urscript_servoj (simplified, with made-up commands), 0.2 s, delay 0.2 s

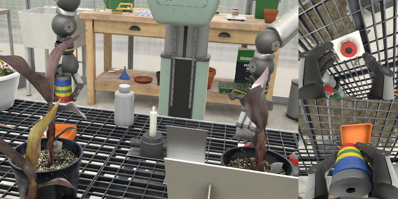R joints 106 41 -127 92 -65 9 -138, 561 -307 917, 0 -4 -100, 14 -99 4, 47, tips 0 -31 145, 23 26 146, 0 34 147, -23 23 146. L joints 92 53 -123 106 -59 -8 116, 456 310 818, 0 0 -100, -91 43 0, 71, tips 0 45 145, 23 -44 147, 0 -44 147, -23 -44 147. Torso joints 774. Base. Camera 1621 217 1337, -92 -20 -34, -23 97 4
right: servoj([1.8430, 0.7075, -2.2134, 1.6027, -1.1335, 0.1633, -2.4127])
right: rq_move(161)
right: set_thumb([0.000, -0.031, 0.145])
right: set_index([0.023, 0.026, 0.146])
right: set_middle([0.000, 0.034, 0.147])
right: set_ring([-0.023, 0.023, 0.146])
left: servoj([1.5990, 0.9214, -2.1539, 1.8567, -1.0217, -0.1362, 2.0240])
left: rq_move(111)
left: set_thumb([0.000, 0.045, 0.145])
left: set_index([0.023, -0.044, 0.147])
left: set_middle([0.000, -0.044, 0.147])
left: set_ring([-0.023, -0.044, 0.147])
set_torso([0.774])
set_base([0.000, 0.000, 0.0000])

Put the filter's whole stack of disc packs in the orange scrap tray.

right: servoj([1.7276, 0.7299, -2.2659, 1.4925, -1.0191, 0.1252, -2.5157])
right: rq_move(190)
right: set_thumb([0.000, -0.012, 0.140])
right: set_index([0.023, 0.017, 0.144])
right: set_middle([0.000, 0.022, 0.145])
right: set_ring([-0.023, 0.017, 0.144])
left: servoj([1.5980, 0.9213, -2.1542, 1.8557, -1.0204, -0.1367, 2.0231])
left: rq_move(109)
left: set_thumb([0.000, 0.046, 0.145])
left: set_middle([0.000, -0.045, 0.147])
set_base([0.000, 0.000, -0.0001])
